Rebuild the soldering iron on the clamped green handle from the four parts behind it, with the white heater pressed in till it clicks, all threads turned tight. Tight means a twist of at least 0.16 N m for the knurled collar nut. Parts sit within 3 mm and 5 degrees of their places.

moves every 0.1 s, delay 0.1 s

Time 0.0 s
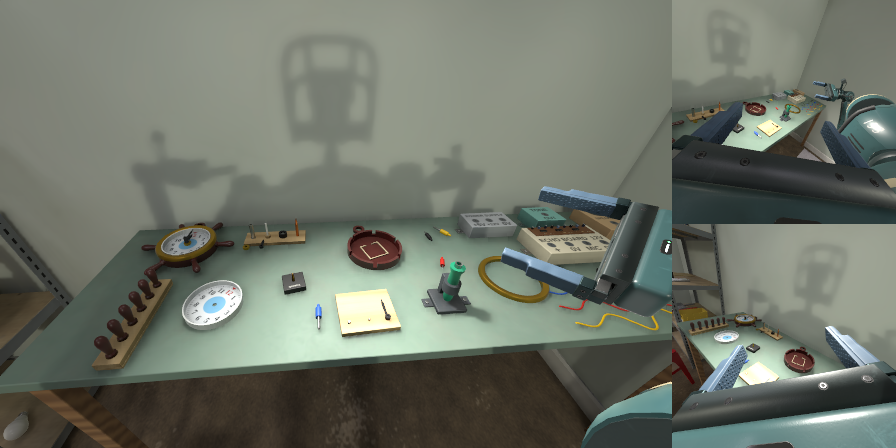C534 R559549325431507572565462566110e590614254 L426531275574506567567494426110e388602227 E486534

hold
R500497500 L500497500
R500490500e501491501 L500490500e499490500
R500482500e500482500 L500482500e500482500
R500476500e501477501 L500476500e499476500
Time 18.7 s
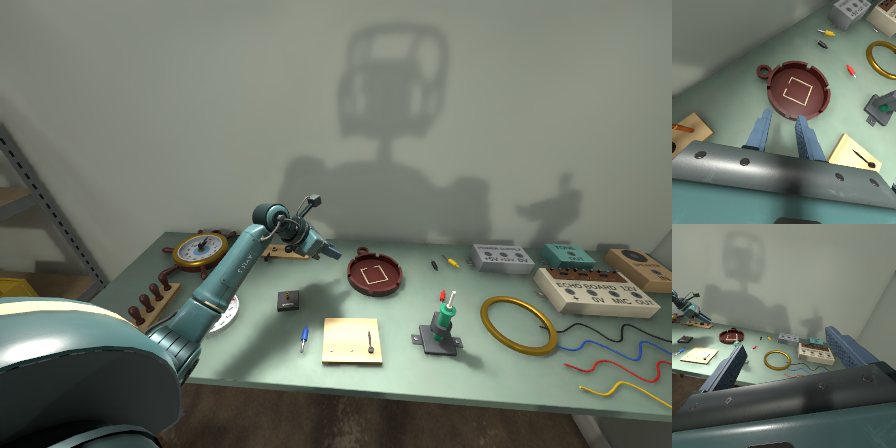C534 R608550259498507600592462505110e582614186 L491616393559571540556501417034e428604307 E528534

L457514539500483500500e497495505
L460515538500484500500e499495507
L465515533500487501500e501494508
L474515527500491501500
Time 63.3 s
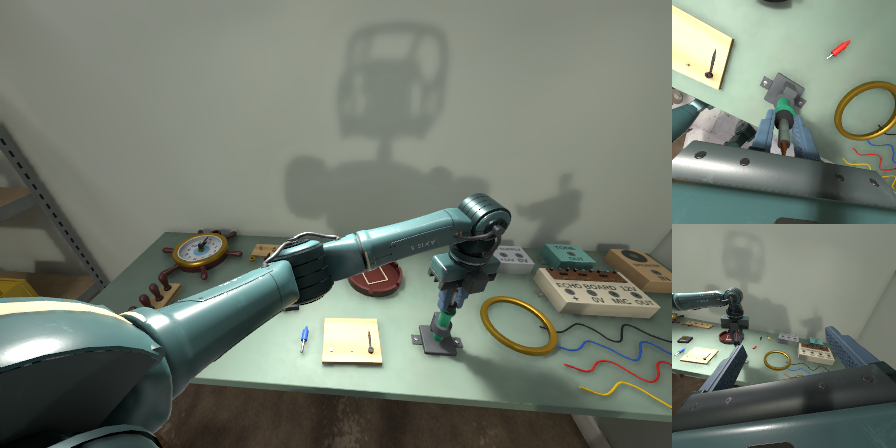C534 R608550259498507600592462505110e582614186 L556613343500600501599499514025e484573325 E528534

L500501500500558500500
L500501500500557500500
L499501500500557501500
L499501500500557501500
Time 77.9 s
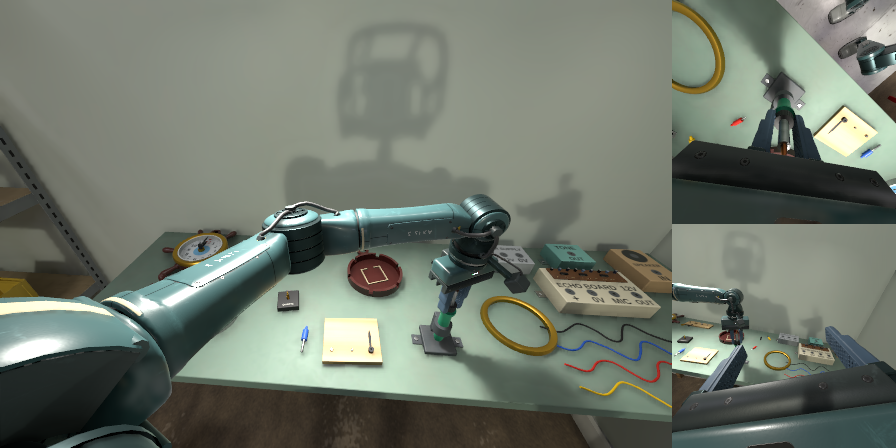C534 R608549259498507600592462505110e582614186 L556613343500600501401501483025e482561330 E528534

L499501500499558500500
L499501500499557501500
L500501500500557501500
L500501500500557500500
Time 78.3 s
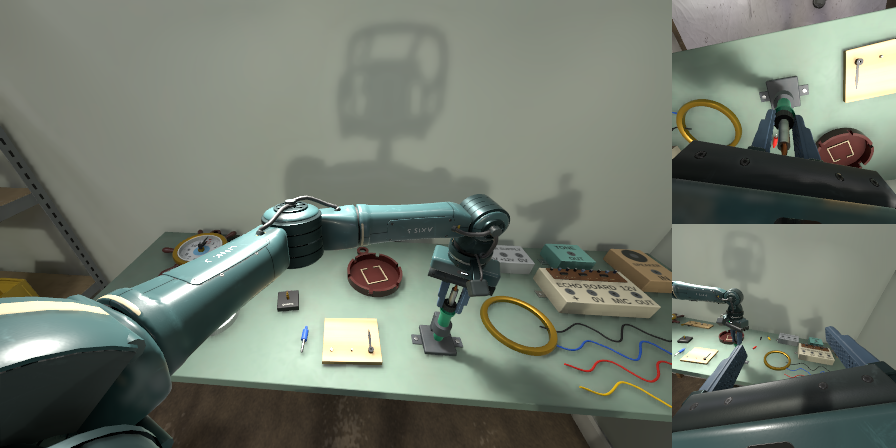C534 R608549259498507600592462505110e582614186 L556613343501600500421500562025e482559331 E528534

L500501500500554500500
L499501500500535500500
L499501500500513500500
hold
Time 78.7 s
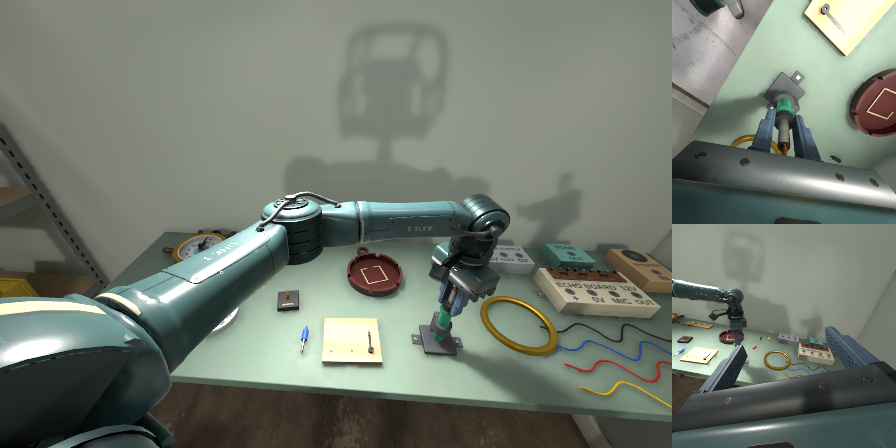C534 R608549259498507600592462505110e582614186 L556613343501600501462500592025e482558331 E528534

hold
L500501500500496501510
L500501500500490501500
L500501500500473500500e500505499
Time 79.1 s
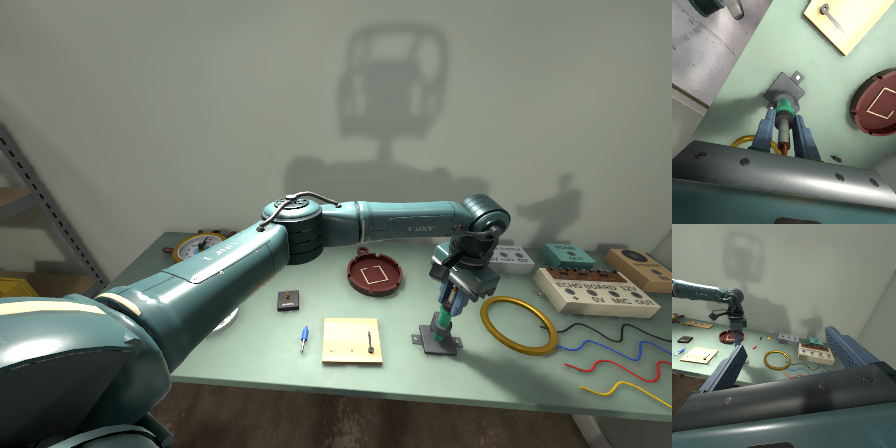C534 R608549259498507600592462505110e582614186 L556614343500600500456500590034e482558331 E528534

L500500500500457500500
L500499500500449500500
L500500500501447500500
L500500500501446500500
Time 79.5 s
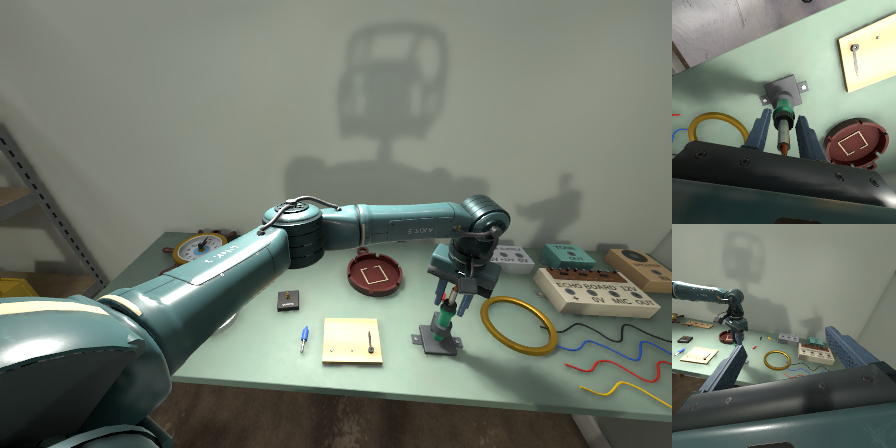C534 R608549259498507600592462505110e582614186 L556613343500600500414500551035e482560330 E528534

L500500500500446500500
L500499500500447500500e500507498
L500500500500447500500
L500500500500447500500
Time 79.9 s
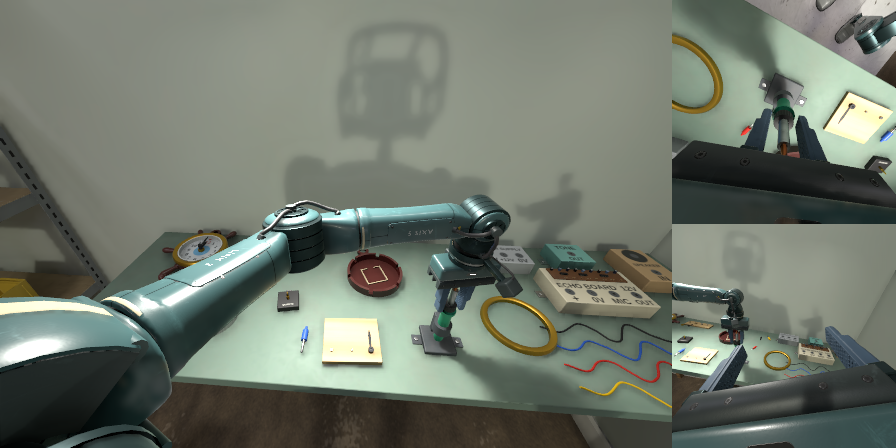C534 R608550259498507600592462505110e582614186 L556614343500600500406500467035e482562330 E528534

L500500500501446500500
L500500500501447500500
L500500500500447500500
L500500500500447500500
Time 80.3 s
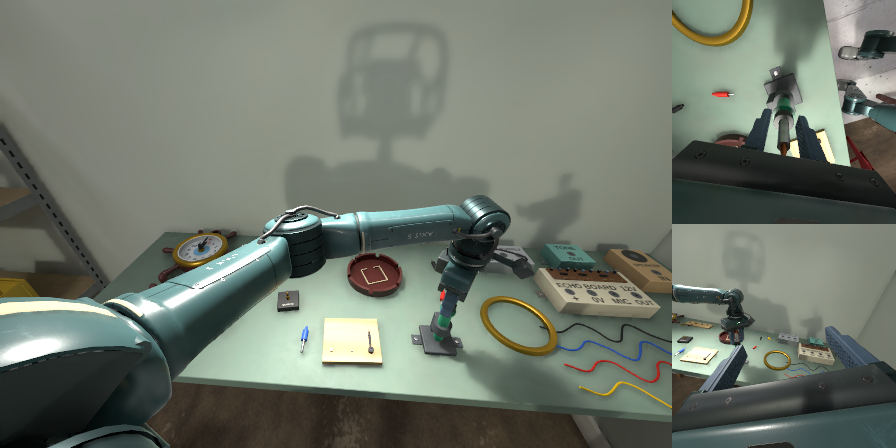C534 R608550259498507600592462505110e582614186 L556614343500600501447501415035e482564329 E528534

L500500500500447500500
L501500500501446500500e501508497
L501500500501446500500
L500501499500447500500
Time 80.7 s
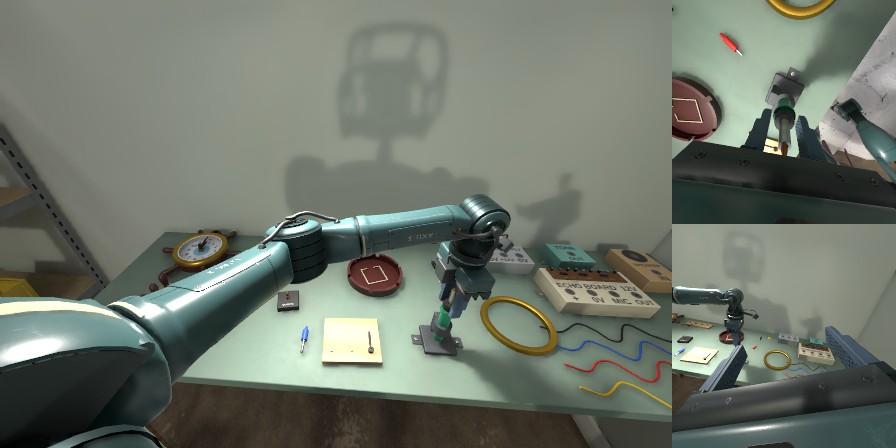C534 R608549259498507600592462505110e582614186 L556613343500600501523501403035e483566329 E528534

L500500500500447500500
L500500500500447500500
L500500500500447500500
L500500500501447500500
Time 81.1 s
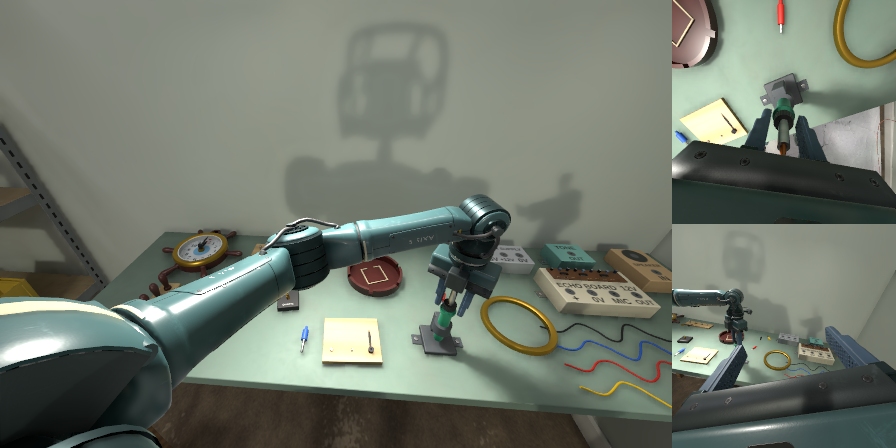C534 R608549259498507600592462505110e582614186 L556614343500600500584500446035e483568328 E528534

L500500500501446500500e502510495
L500500500500447500500
L500500500500447500500
L500500500500447500500
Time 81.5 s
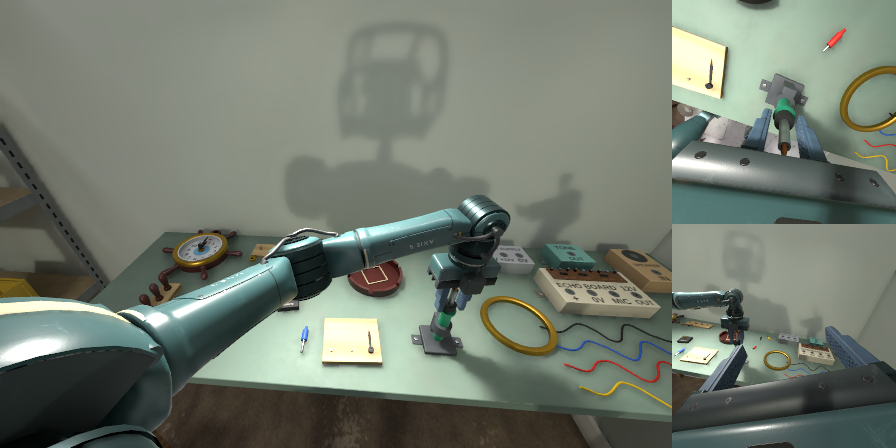C534 R608550259498507600592462505110e582614186 L556614343500600500598500520035e484572326 E528534

L500500500500450500500
L500500500500468500500
hold
L500500500500498500500
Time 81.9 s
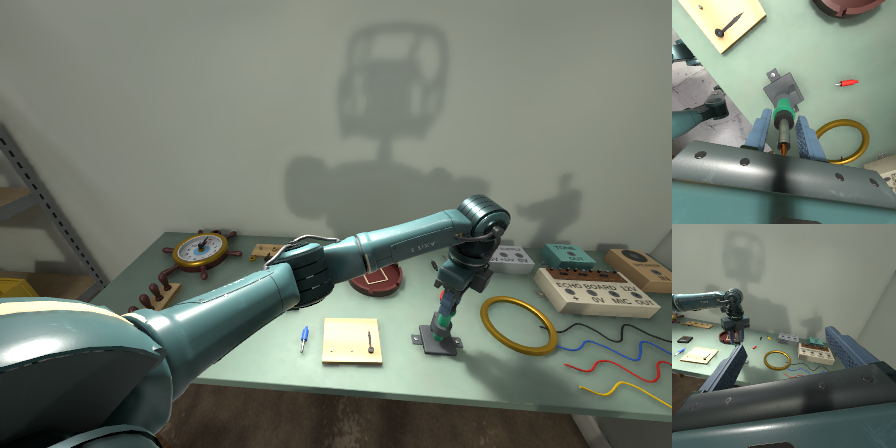C534 R608550259498507600592462505110e582614186 L556614343500600501571499570035e485574325 E528534

hold
hold
L500500500500504500465
L500500500500510500500
